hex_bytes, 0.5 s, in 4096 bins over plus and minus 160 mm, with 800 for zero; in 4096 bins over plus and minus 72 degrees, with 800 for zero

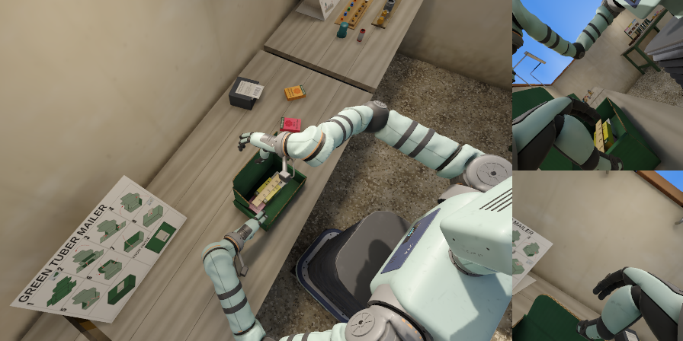R -44 599 312, -41 91 1, -73 -34 59, 44, tips 12 11 104, 17 67 105, 4 68 105. L -27 820 157, 27 91 33, -58 42 -70, 61, tips 13 -2 104, 18 -77 105, 3 -76 105. Base. Camera 937, -4 92 40, 100 4 0

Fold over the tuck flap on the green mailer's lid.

7F980080380080080074A8008008008008008008008008007519318558C27EC7CC3B8800800800800800800800800800800800800
